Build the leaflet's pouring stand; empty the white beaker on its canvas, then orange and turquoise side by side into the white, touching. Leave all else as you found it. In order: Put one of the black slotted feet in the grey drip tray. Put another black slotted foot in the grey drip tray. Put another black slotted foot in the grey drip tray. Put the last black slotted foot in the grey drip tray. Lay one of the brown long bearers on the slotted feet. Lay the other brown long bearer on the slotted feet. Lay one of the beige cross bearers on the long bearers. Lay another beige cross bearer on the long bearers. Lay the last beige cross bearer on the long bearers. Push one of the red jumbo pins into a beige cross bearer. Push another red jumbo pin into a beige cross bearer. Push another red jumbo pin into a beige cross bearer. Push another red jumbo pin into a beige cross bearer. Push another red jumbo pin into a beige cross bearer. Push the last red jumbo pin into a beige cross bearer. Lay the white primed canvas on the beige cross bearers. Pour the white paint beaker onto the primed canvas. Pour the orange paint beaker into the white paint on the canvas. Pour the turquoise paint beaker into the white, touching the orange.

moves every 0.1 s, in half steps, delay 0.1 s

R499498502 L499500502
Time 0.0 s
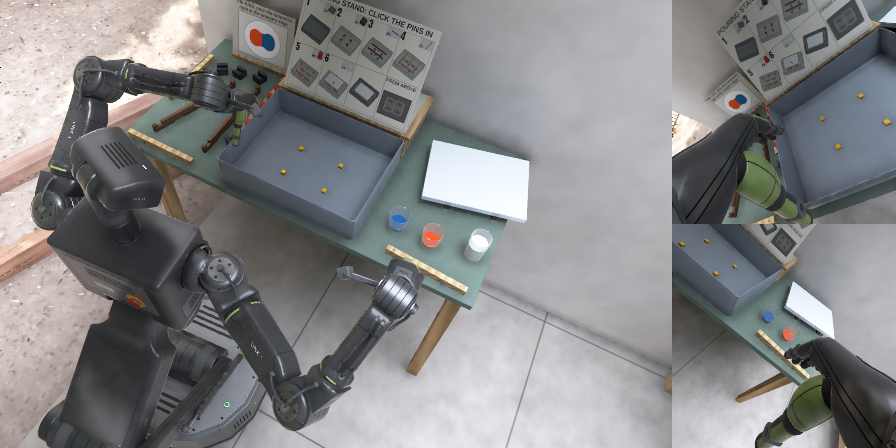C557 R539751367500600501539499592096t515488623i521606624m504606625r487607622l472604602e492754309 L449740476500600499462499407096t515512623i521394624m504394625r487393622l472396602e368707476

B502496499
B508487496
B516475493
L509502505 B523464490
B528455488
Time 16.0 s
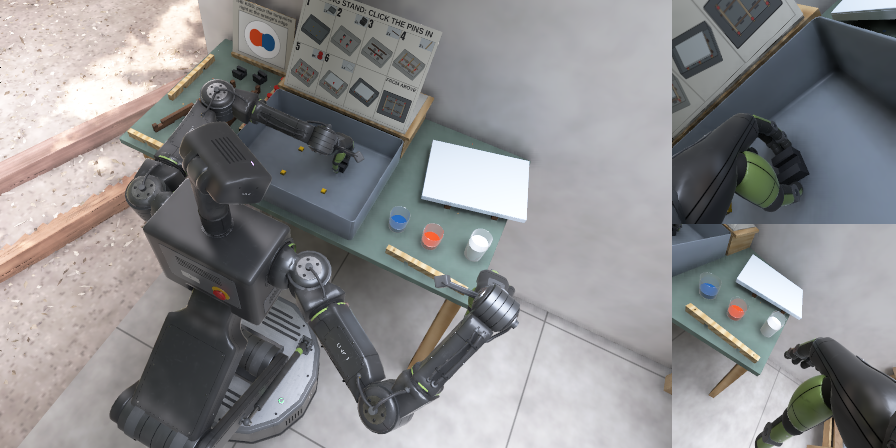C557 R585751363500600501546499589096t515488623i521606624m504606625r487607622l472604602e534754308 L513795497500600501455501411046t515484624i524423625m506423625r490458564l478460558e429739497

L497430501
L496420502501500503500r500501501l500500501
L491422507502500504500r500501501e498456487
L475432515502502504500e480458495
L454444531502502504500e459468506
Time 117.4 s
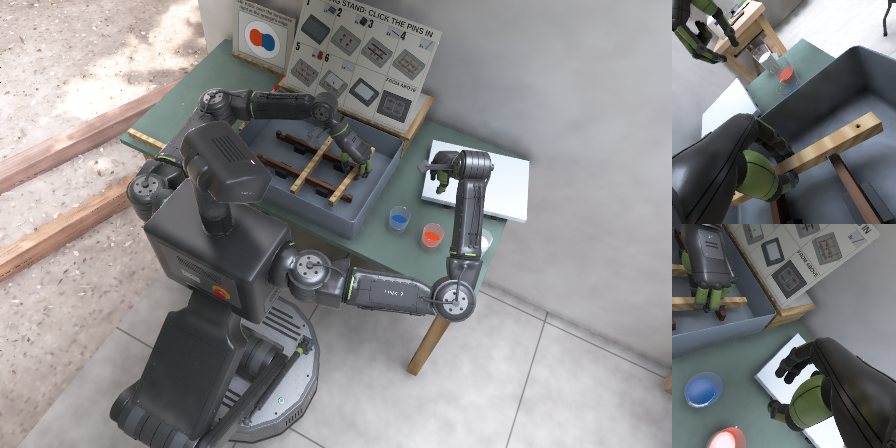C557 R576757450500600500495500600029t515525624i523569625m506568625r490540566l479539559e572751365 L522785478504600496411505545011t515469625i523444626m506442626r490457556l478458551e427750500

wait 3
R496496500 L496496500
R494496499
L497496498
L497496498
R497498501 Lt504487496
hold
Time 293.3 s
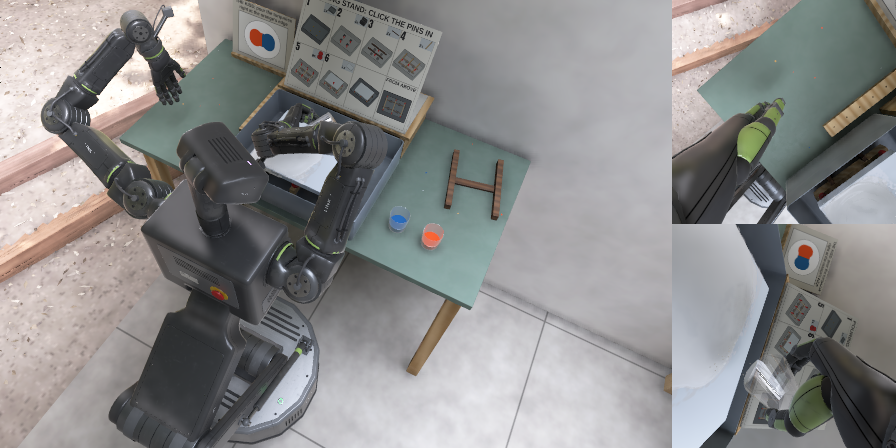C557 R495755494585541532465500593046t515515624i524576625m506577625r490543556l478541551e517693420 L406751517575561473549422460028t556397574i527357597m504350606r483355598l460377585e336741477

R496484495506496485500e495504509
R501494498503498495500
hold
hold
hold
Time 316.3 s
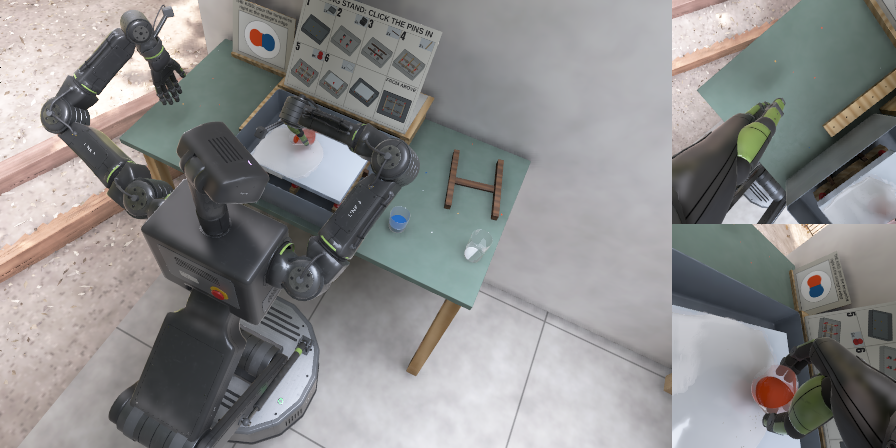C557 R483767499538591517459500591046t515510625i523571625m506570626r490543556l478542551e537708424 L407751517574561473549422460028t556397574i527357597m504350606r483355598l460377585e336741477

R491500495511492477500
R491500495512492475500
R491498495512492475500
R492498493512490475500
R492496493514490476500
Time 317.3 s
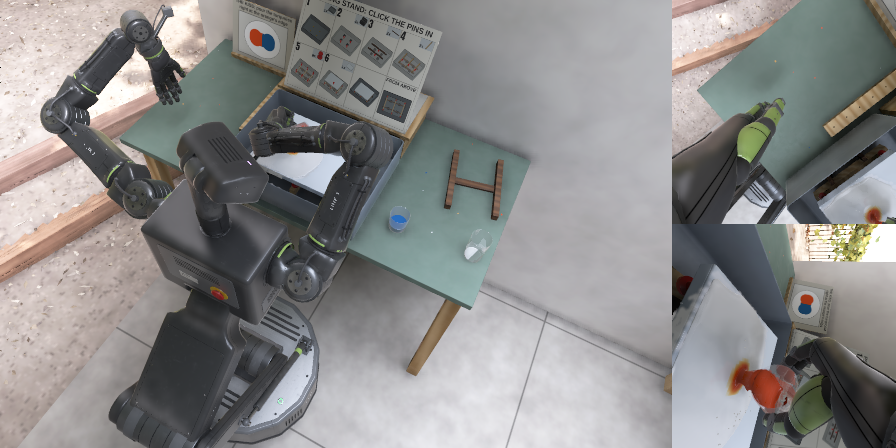C557 R479765498569555547444500583046t515510625i523571625m506570626r490543556l478542551e520699426 L407751517575561473549422460028t556397574i527357597m504351608r483355598l460377585e336741477

R492492490520490474500
R492488490520490474500
R492484490520490474500
R492480490520490474500e471496506
R492478490520490474500t500520498i500493499m500489496e484506511
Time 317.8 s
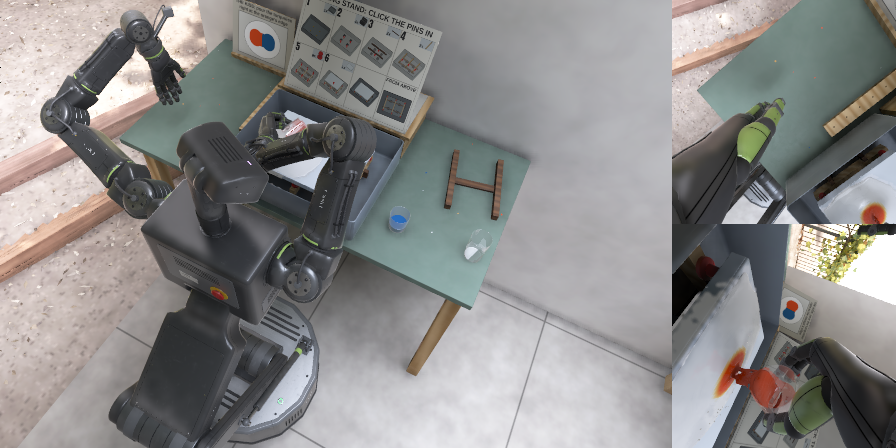C557 R477761496574531560437500578046t515510625i523571625m506570626r490543556l478542551e512696427 L407751517575561473549422460028t556397574i527357597m504350606r483355598l460377585e336741477

R494476490519492476500e494512515
R496476491518492478500e499514513
R499484495512496488500e499508509
R499494497505498496500e498504503
Re498502503
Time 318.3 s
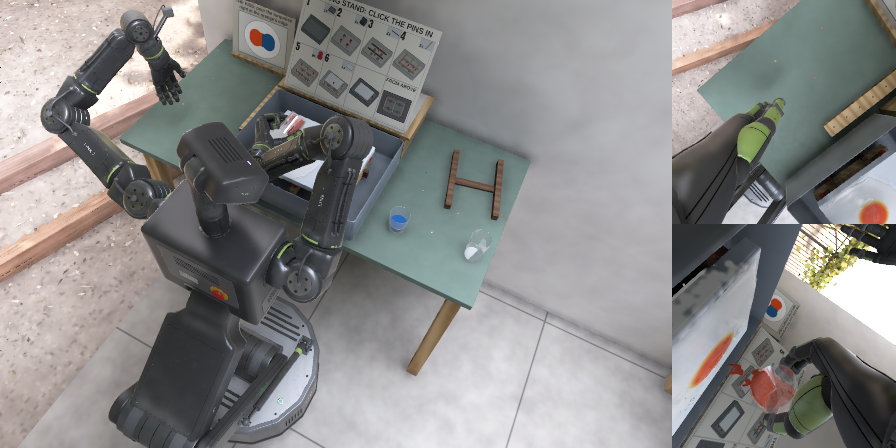C557 R475756495574512567433500574046t515510625i524571625m507570625r490543556l478542551e512698429 L407751517575561473549422460028t556397574i527357597m504350606r483355598l460377585e336741477

hold
hold
hold
hold
hold
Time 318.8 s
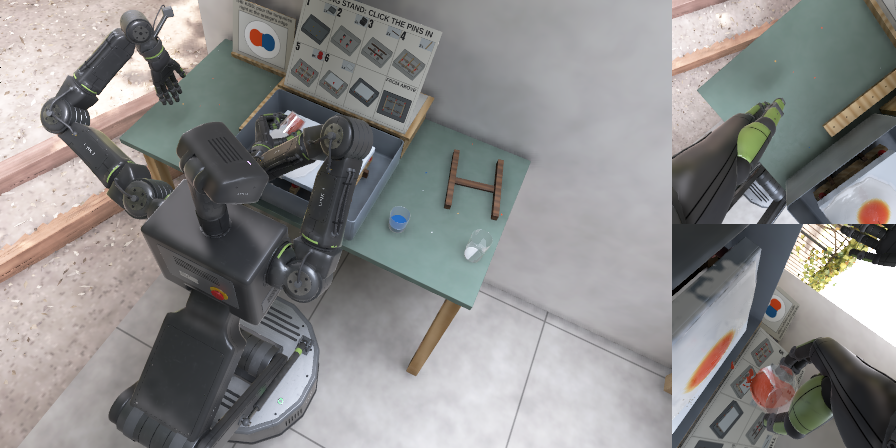C557 R475756495574512567433500574046t515510625i524571625m507570625r490543556l478542551e512698429 L407751517575561473549422460028t556397574i527357597m504350606r483355598l460377585e336741477

hold
hold
hold
hold
hold
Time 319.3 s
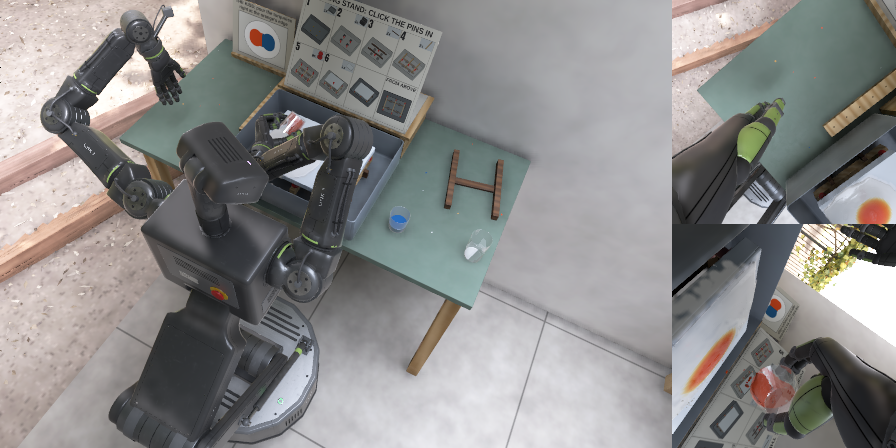C557 R475756495574512567433500574046t515510625i524571625m507570625r490543556l478542551e512698429 L407751517575561473549422460028t556397574i527357597m504350606r483355598l460377585e336741477

hold
hold
hold
hold
hold
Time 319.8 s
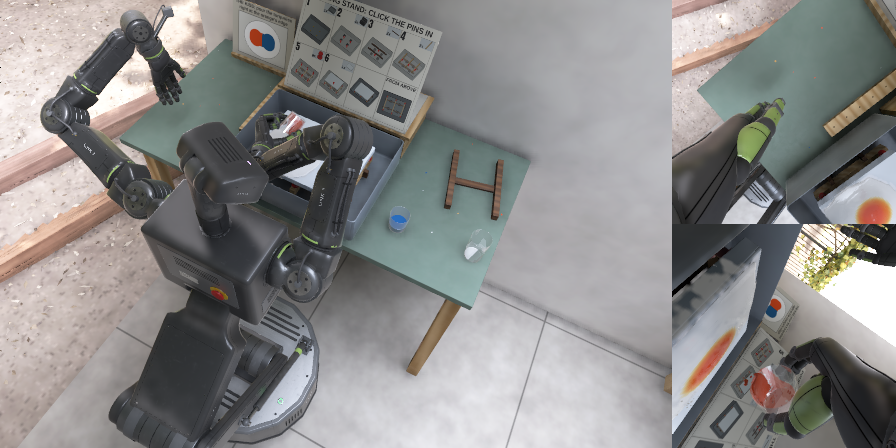C557 R475756495574512567433500574046t515510625i524571625m507570625r490543556l478542551e512698429 L407751517575561473549422460028t556397574i527357597m504350606r483355598l460377585e336741477

Rt501520498
hold
hold
hold
hold
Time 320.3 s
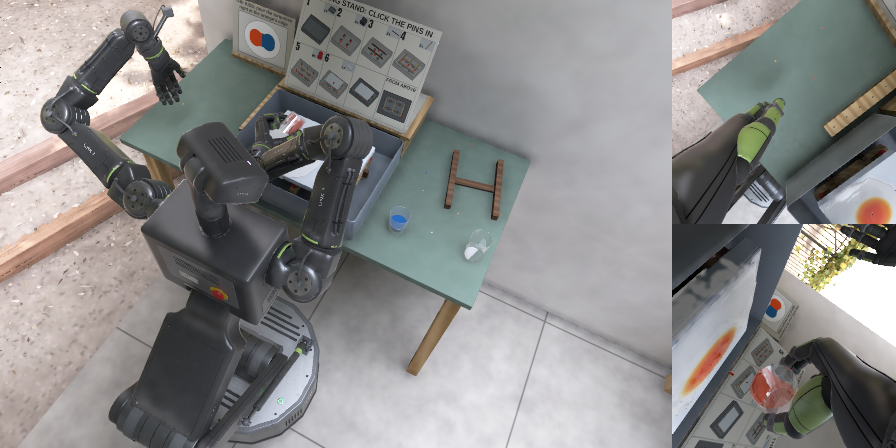C557 R475756495574512567433500574046t515510625i524571625m507570625r490543556l478542551e512698429 L407751517575561473549422460028t556397574i527357597m504350606r483355598l460377585e336741477

hold
hold
R503498499
hold
hold
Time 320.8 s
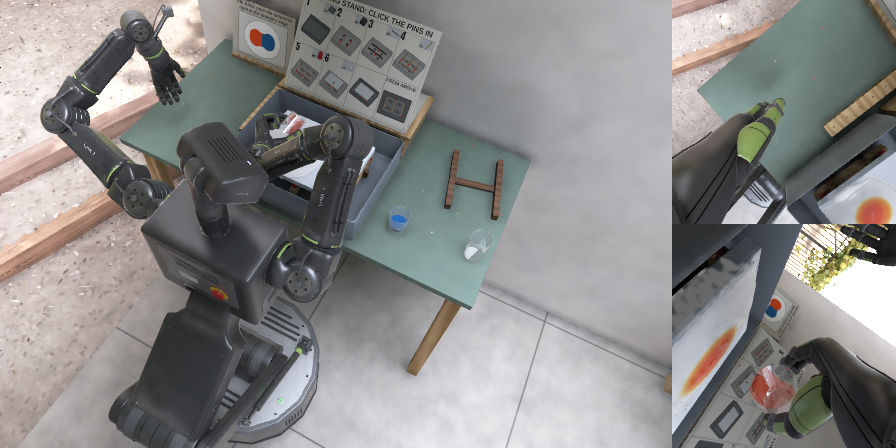C557 R476756495574512567433500574046t515510625i524571625m507570625r490543556l478542551e512698429 L407751517575561473549422460028t556397574i527357597m504350606r483355598l460377585e336741477

hold
hold
hold
hold
hold
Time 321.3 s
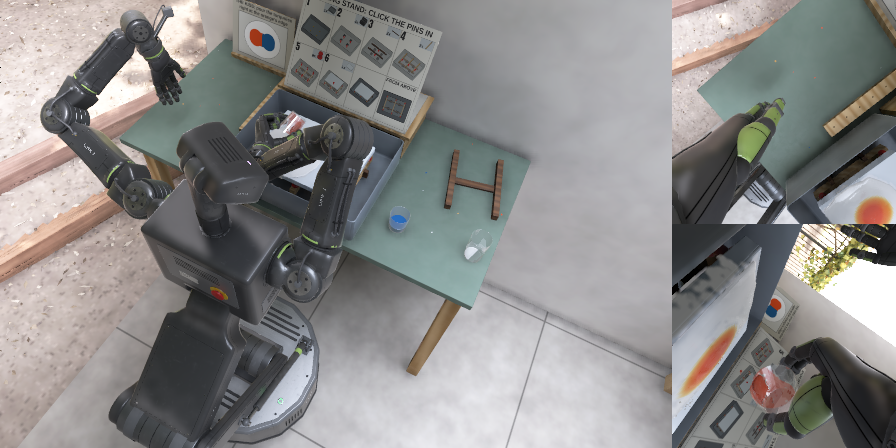C557 R476756495574512567433500574046t515510625i524571625m507570625r490543556l478542551e512698429 L407751517575561473549422460028t556397574i527357597m504350606r483355598l460377585e336741477

hold
hold
hold
Rt502520498m499488495
hold
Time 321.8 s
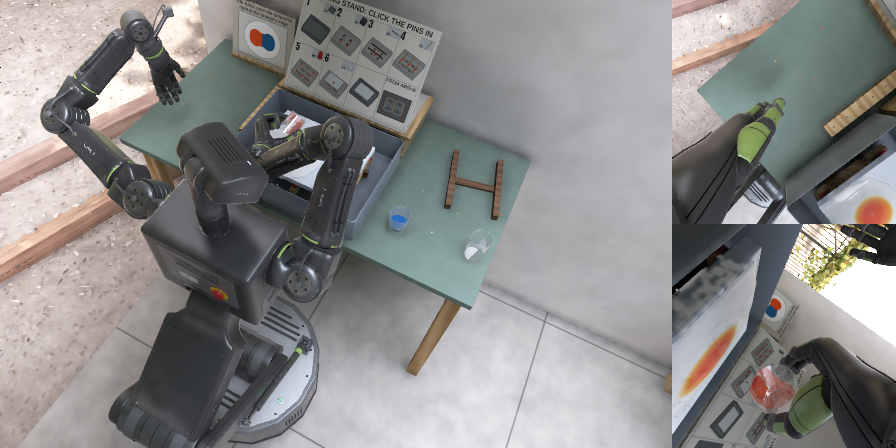C557 R476756495574512567433500574046t515510625i524571625m507570625r490543556l478542551e512698429 L407751517575561473549422460028t556397574i527357597m504350606r483355598l460377585e336741477

hold
R503500499497502505500
R504502500492504509500
R507504504489506515500
R509506505486508520500
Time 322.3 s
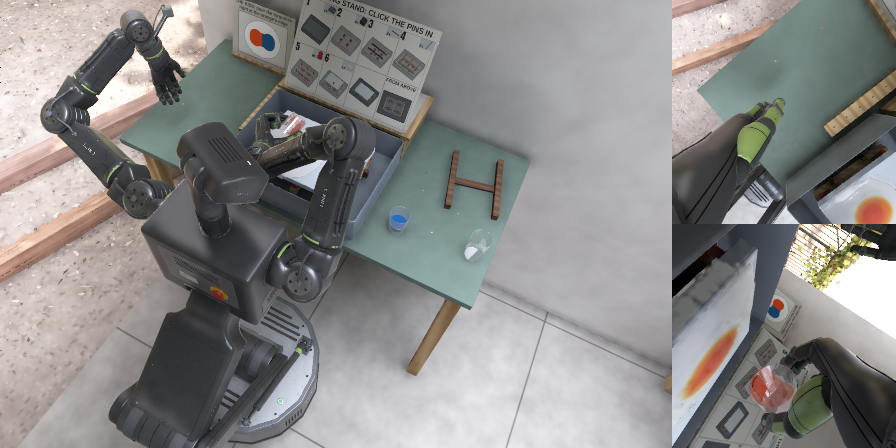C557 R476757495574520564435500576046t517509625i524571625m506570625r490543556l478542551e514699429 L407751517575561473549422460028t556397574i527357597m504350606r483355598l460377585e336741477

R510508506481508524500t499520498m500489496
R510508506480510526500
R512508507479510527500e528508496
R512506507478510529500 Lm500501500
R510504506478510529500 Lm500497496
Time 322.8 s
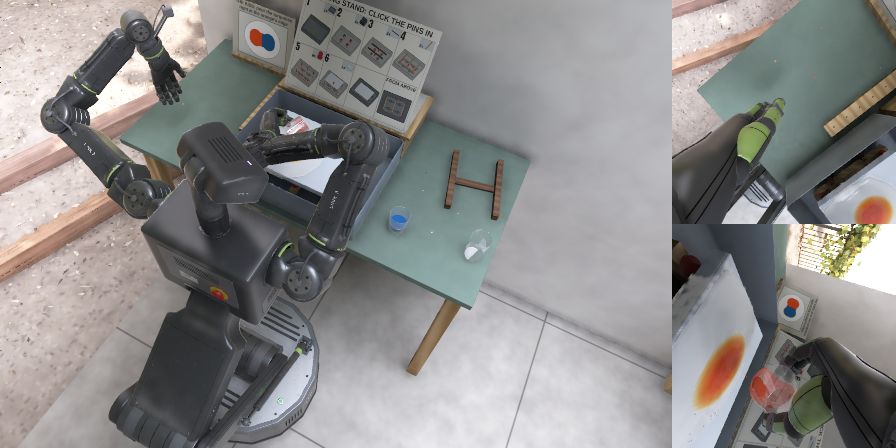C557 R479760497571548551442499582046t516509625i524571625m507570625r490543556l478542551e523702428 L407751517575561473549422460028t556397574i527357597m504351607r483355598l460377585e336741477

R510504506480510530500
R513502505482510531500
R514500504482510531500
R514500504482510531500
R513500505482512531500
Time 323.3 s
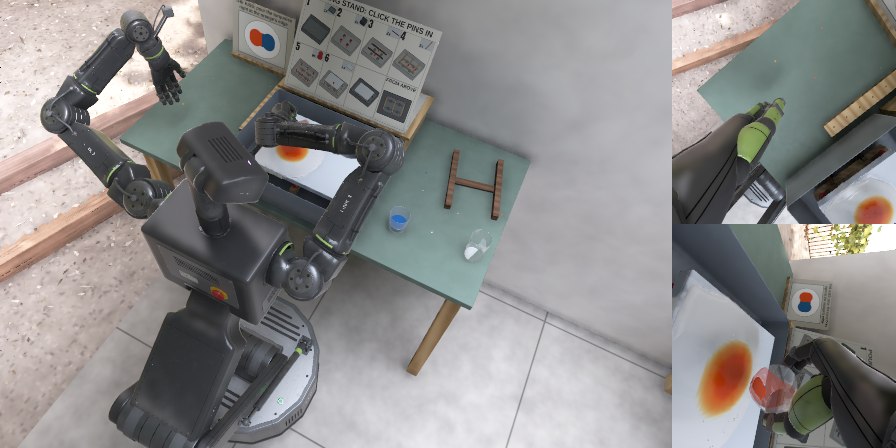C557 R481763498557575533450499587046t516509625i524571625m507570625r490543556l478542551e532707427 L407751517575561473549422460028t556397574i527357597m504350606r483355598l460377585e336741477

R511498504484512532500
R512496503484510532500
R513496501485510530500e526518492
R513496501486510531500e524516491
R512496500485510533500
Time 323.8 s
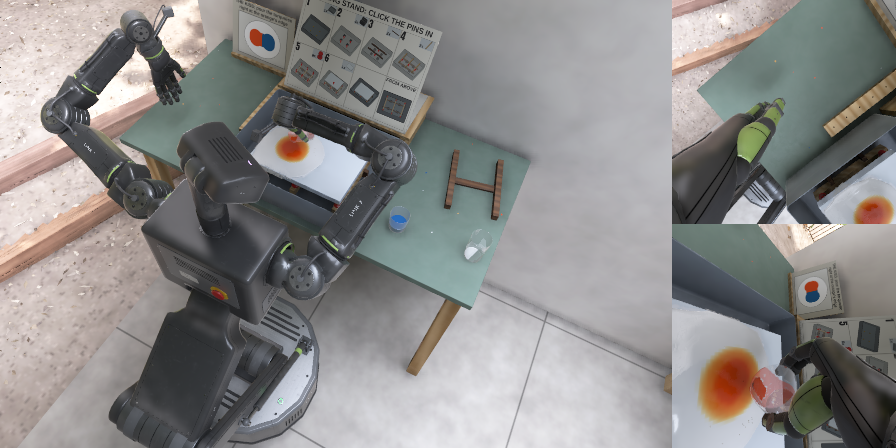C557 R484763499535592516459500591046t516509625i524571625m507570625r490543556l478542551e540713425 L407751517575561473549422460028t556397574i527357597m504350606r483355598l460377585e336741477

R512494500487512534500
R513494498488512532500
R511494497488510532500
R508492498490510529500
R507488500491510523500
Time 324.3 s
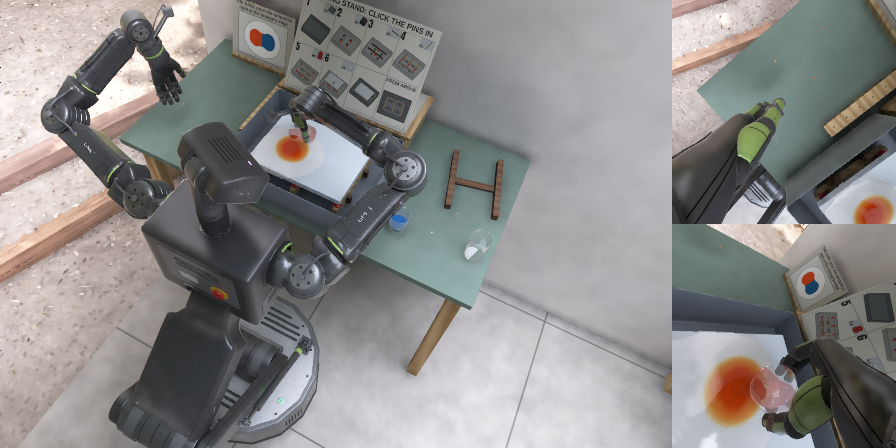C557 R485762499507600503469499595046t516509625i524571625m507570625r490543556l478542551e547720423 L407751517574561473549422460028t556397574i527357597m504350606r483355598l460377585e336741477

R504486498495506516500
R506484494498506511500
R517484487499508506500
R530488476500512507500
R549490464501516510500
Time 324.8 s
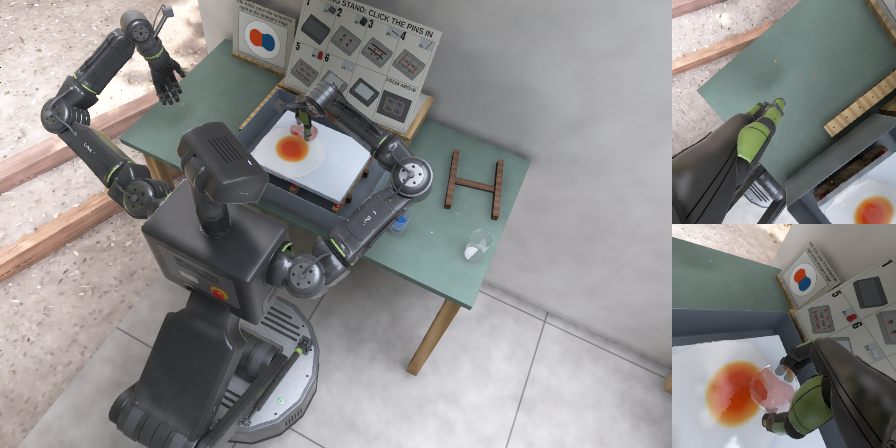C557 R489759496496600500477499597046t516509625i524571625m507570625r490543556l478542551e551721420 L407751517575561473549422460028t556397574i527357597m504350606r483355598l460377585e336741477

R568492452504520514500e549508429
R581492441504524514500
R587494435504526516500
R590496434504526516500
R591498432503526515500t499520497m499489496
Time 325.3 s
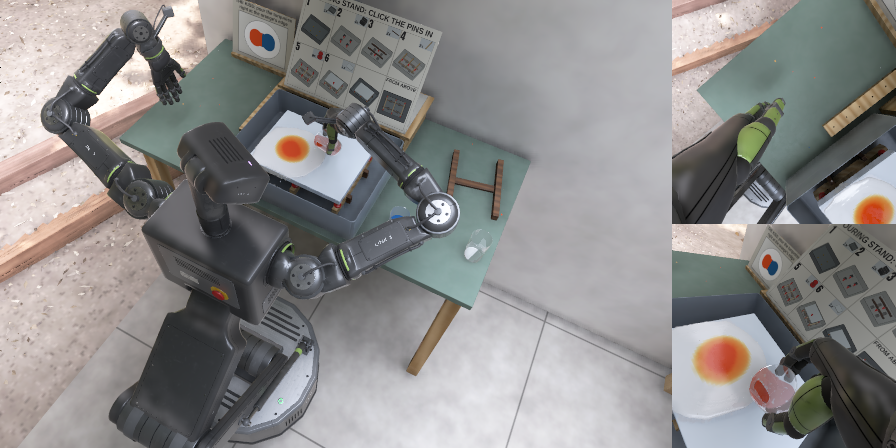C557 R512758480482598507502493600046t516509625i524571625m507570625r490543556l478542551e566728396 L407751517575561473549422460028t556397574i527357597m504350606r483355598l460377585e336741477

R591498432503524515500e531540391
R591498432504526516500e521540389
R590498434504526516500
R590500434503526515500
R590500434503524515500
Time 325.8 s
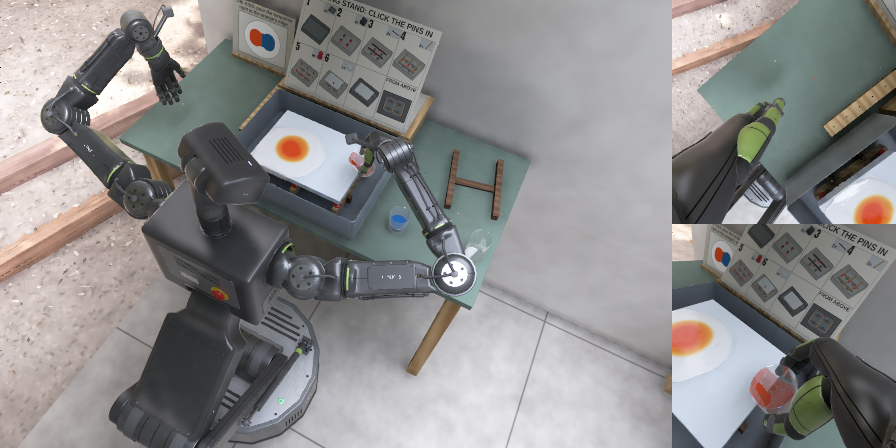C557 R533758464471594516524491597046t515509624i524571625m506570625r490543556l478542551e571740367 L407751517575561473549422460028t556397574i527357597m504350606r483355598l460377585e336741476

R590500434504524516500
R590502434504526516500
R590504434504528516500
R590508434503528518500
R589512436503528518500
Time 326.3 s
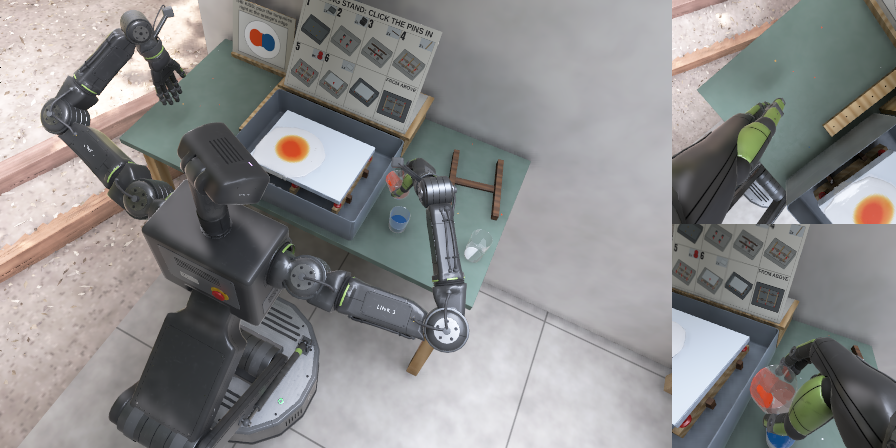C557 R557759447461588529548493587046t515509624i524571625m506570625r490543556l478542551e566753343 L407751517575561473549422460028t556397574i527357597m504350606r483355598l460377585e336741476

R586520437506530517500e465544440
R582526439506530517500
R573538447506530517500
R559548455507528516500
R538560471509526512500
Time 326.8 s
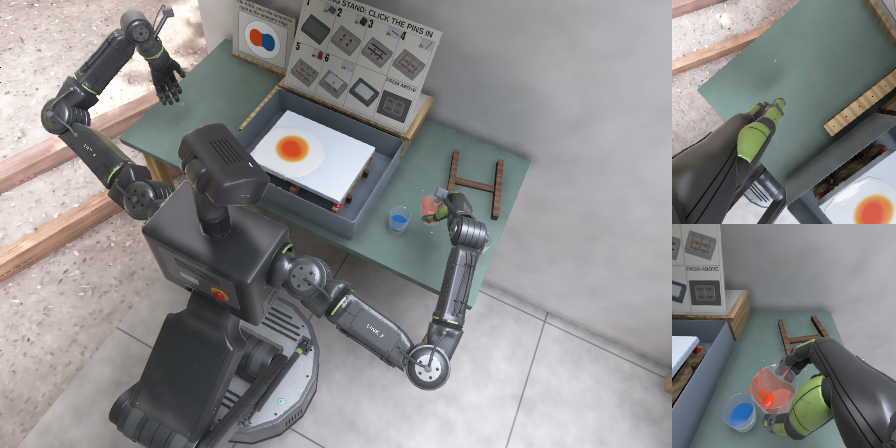C557 R577767432457578545571498571046t515509624i524571625m506570625r490543556l478542551e556763328 L407751517574561473549423460028t556397574i527357597m504350606r483355598l460377585e336741477

R517568487508522510500e464530463
R505580496508522510500e465526468
R500586500508520510500e468520472
R498576499505514507500
R498556499503508502500t501520498i498492498
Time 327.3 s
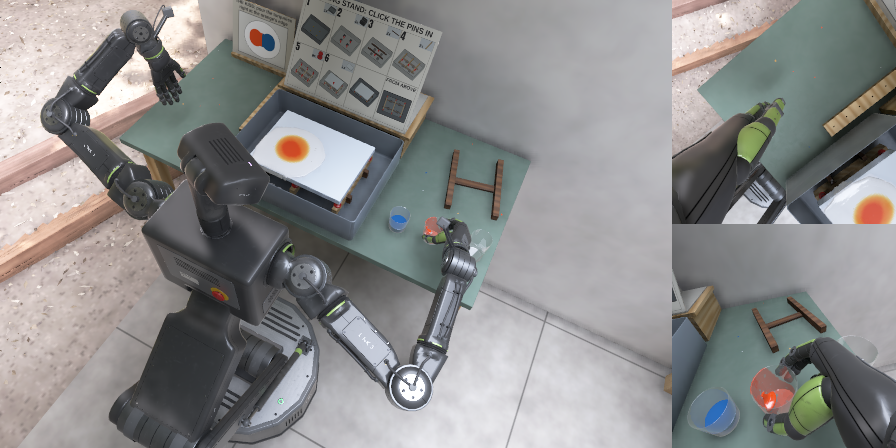C557 R579788430460571558583500556046t515509624i524571625m506570625r490543556l478542551e547769320 L407751517574561473549423460028t556397574i527357597m504350606r483355598l460377585e336741476

R500538500
R500522500
R502510501
hold
hold
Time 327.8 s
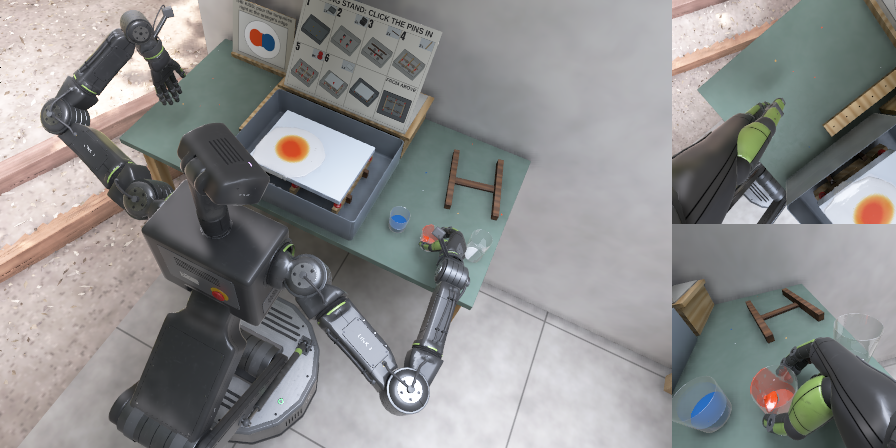C557 R579794430461570559583499555046t515509624i523571625m506570625r490543556l478542551e546769319 L407751517574561473549423460028t556397574i527357597m504350606r483355598l460377585e336741476

hold
hold
R499500502
R498500503
Lm500501500
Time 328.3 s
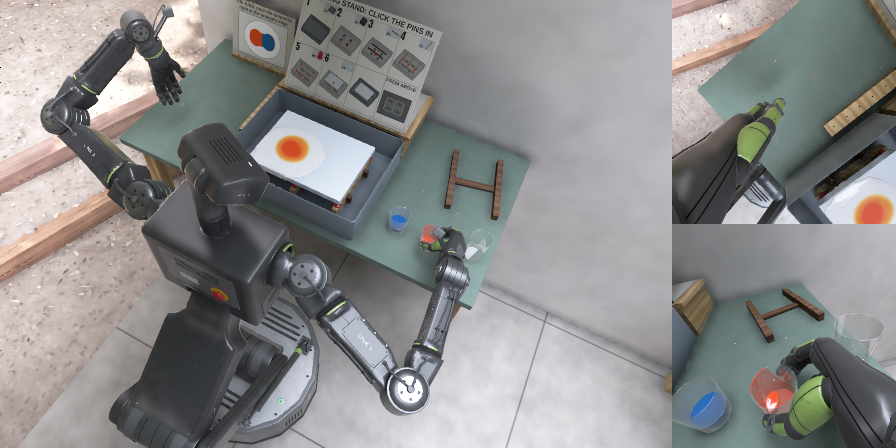C557 R579794430461571559583499555046t515509624i523571625m506570625r490543556l478542551e546769319 L407751517574561473549423460028t556397574i527357597m504350606r483355598l460377585e336741476

Lm500497496
R501500503
hold
hold
hold
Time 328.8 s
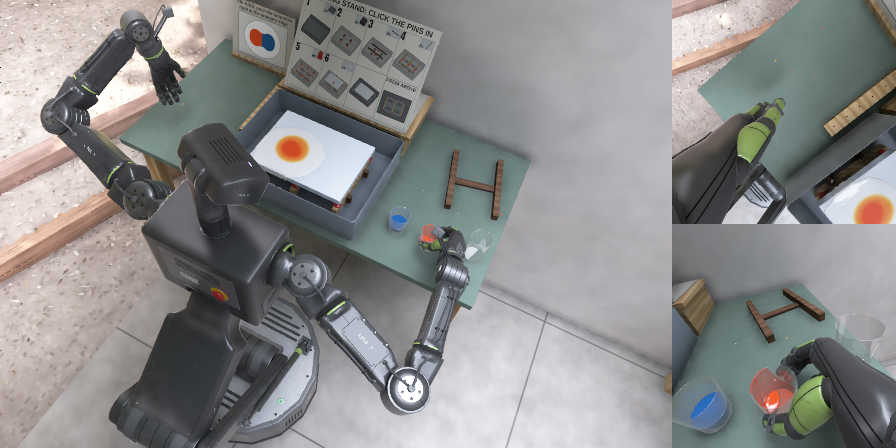C557 R579794430461571559583499555046t515509624i523571625m506570625r490543556l478542551e547769319 L407751517574561473549423460028t556397574i527357597m504350606r483355598l460377585e336741476

hold
hold
hold
hold
Rt500514499i500495499m500493498
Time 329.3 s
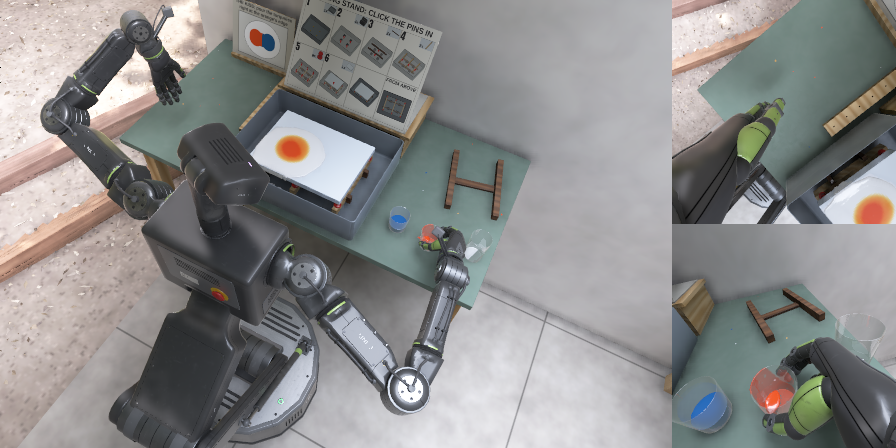C557 R579794430461571559583499555046t515509624i523571625m506570625r490543556l478542551e547769319 L407751517574561473549423460028t556397574i527357597m504350606r483355598l460377585e336741476

Rt500504500i500499500m500498500
Rt500499500i500501500m500501500
Rt500497500i500503500m500503500
Rt500496500i500506500m500506500
Rt500486500i500520500m500523500r500499502l500499501
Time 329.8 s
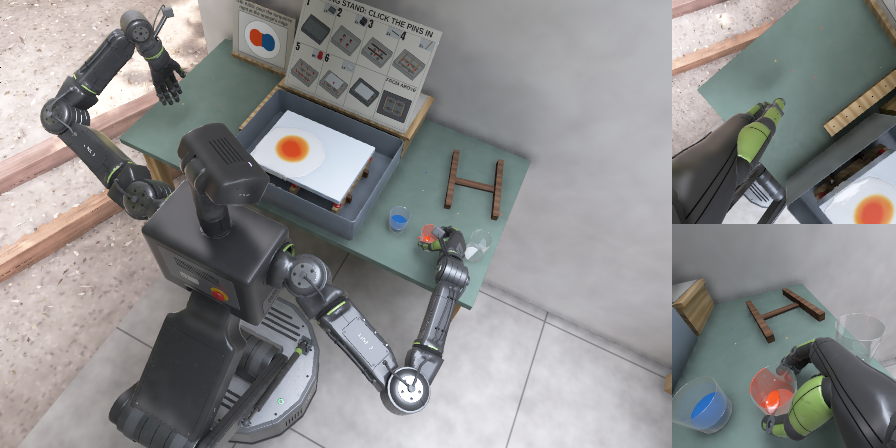C557 R579794430461571559583500555054t515506624i524575625m506573625r490543556l478542551e547769319 L407751517574561473549423460028t556397574i527357597m504350606r483355598l460377585e336741476

Rt500491500i500518500m500519500r500498506l501498505
Rt500499500r500498504
R500496500t500505500r500499506
R501484498r500499505l501499503
R505468496
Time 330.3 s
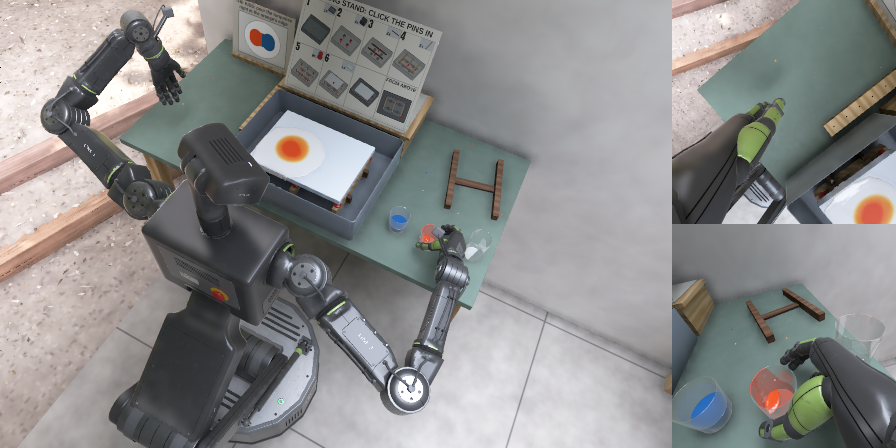C557 R579793430461571559583500555077t515501625i524592625m506592625r490540563l479539556e546769319 L407751517574561473549423460028t556397574i527357597m504350606r483355598l460377585e336741476

R508448491r500500502l500500502e502504504
R509430489t500498500i500502500m500502500r500500501l500500502e507504509
R509412489500498500500r500500501e514498513
R508402491500492500500l500500501e523488520
R506408497499484502500e533484531
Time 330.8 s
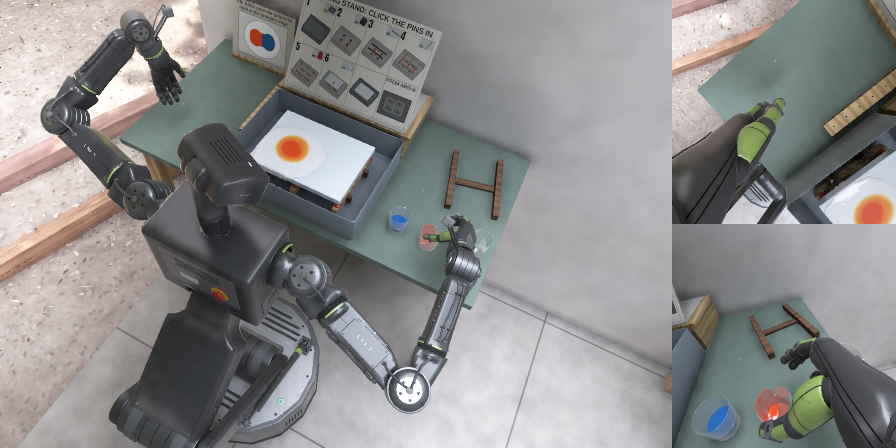C557 R581773427460571558582500557080t515499625i524594625m506594625r490540566l479539559e549768321 L407751517574561473549423460028t556397574i527357597m504350606r483355598l460377585e336741477

R505416503499476502500
R502422508500468500500
R497426512500464500500
R488438525500464500500
R479456539500464500500
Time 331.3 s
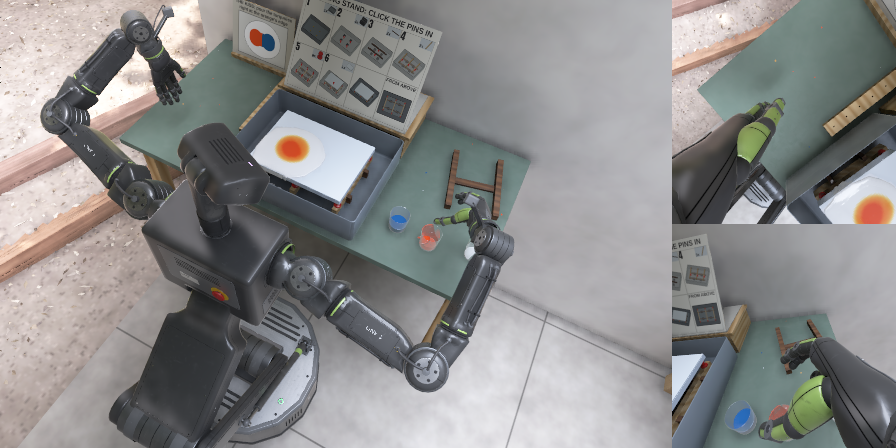C557 R580753429445571544563500578080t515499625i524594625m506594625r490540566l478539559e560760333 L407751517574561473549423460028t556397574i527357597m504350606r483355598l460377585e336741476

R471474550500466500500
R468492555500468500500
R470512552500468500500
R474530545502466501500
R482546536502464501500
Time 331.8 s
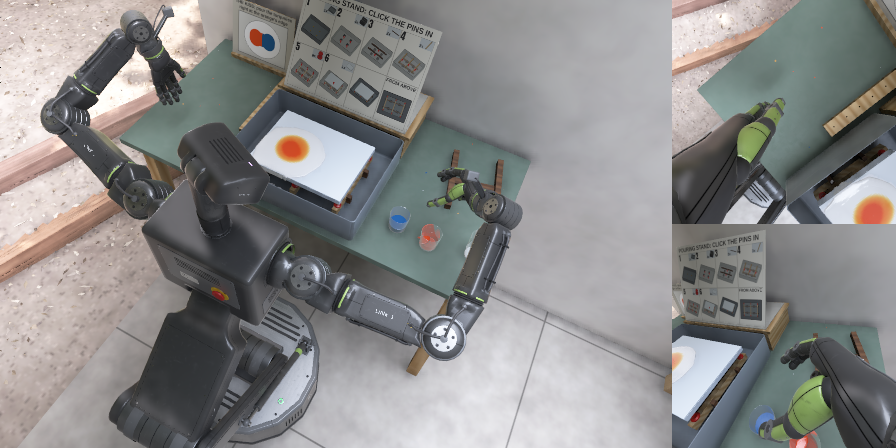C557 R572753441434571525535500594080t515499625i524594625m506594625r490540566l478539559e567752346 L407751517574561473549423460028t556397574i527357597m504350606r483355598l460377585e336741476

R487558527500464500500
R491566520500464500500
R494568515502466501500
R498564508502470501500
R498556503500476500500
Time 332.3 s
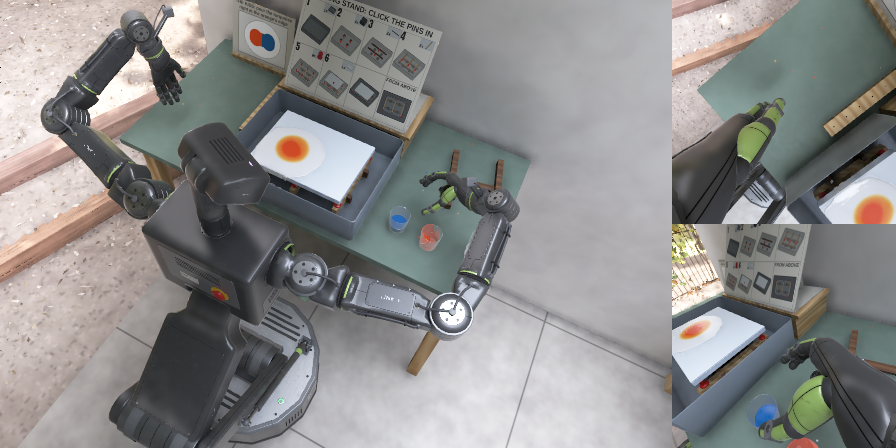C557 R570770446429570503504500600080t515499625i524594625m506594625r490540566l478539559e570751355 L407751517574561473549423460028t556397574i527357597m504350606r483355598l460377585e336741476

R499540502500482500500
R499526502501488498500
hold
R498502499
hold
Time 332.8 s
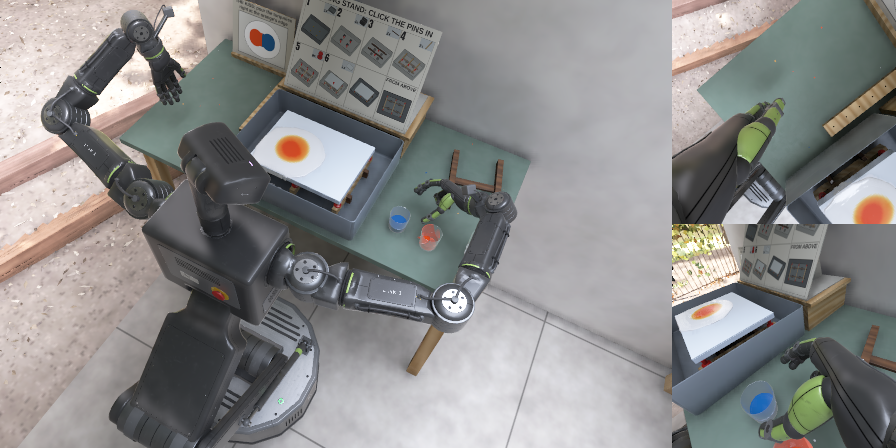C557 R569777446429571496494500600080t515499625i524594625m506594625r490540566l478539559e571751359 L407751517574561473549423460028t556397574i527357597m504350606r483355598l460377585e336741476

hold
R500498500
hold
hold
R498496499
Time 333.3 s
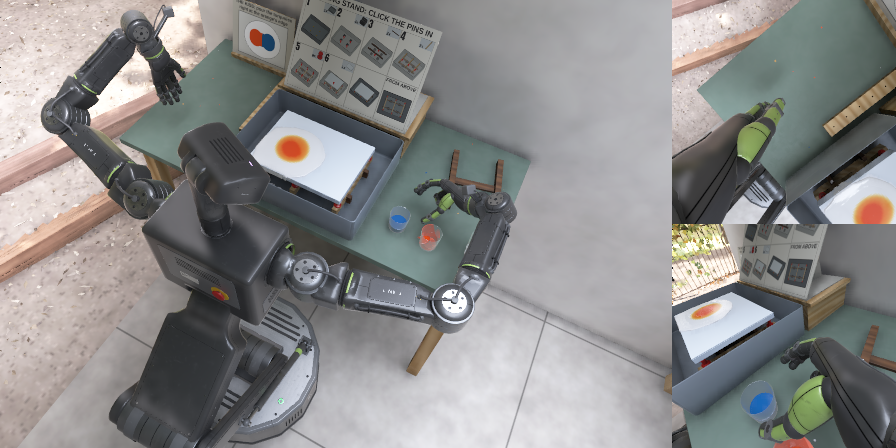C557 R569777446430571496494500600080t515499625i524594625m506594625r490540566l478539559e571751359 L407751517574561473549423460028t556397574i527357597m504350606r483355598l460377585e336741476

hold
hold
R500500500
R494508499
R487518499
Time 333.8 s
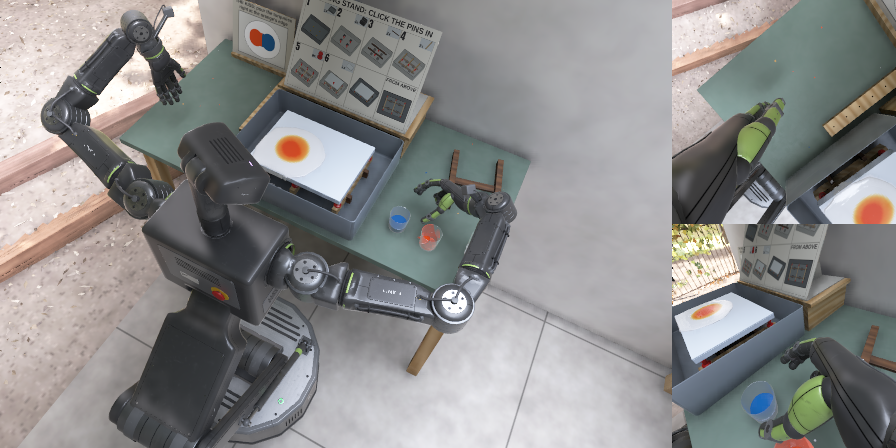C557 R569777446430571496494500600080t515499625i524594625m506594625r490540566l478539559e571751359 L407751517574561473549423460028t556397574i527357597m504350606r483355598l460377585e336741476

R479532497
R473540498
R471542497 Lm500501500
R471538497 Lm500497496
R471536497
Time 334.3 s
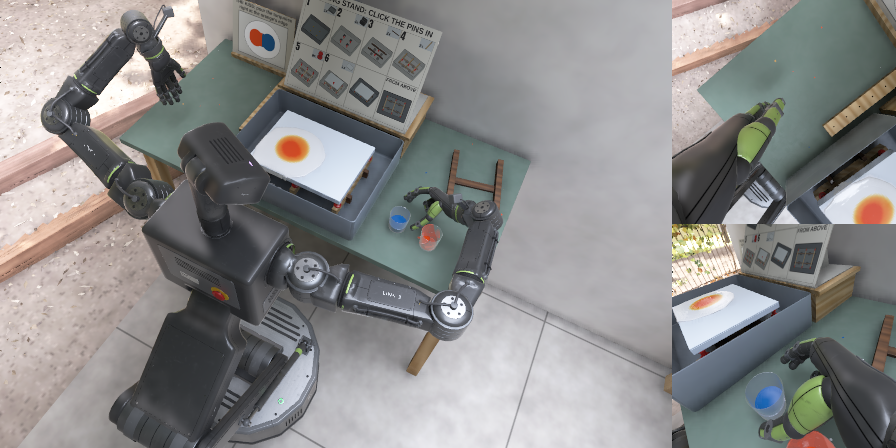C557 R562787445430571496494500600080t515499625i524594625m506594625r490540566l478539559e570754355 L407751517574561473549423460027t556397574i527357597m504352608r483355598l460377585e336741476

R473534498
R478526499
R482518499
hold
hold
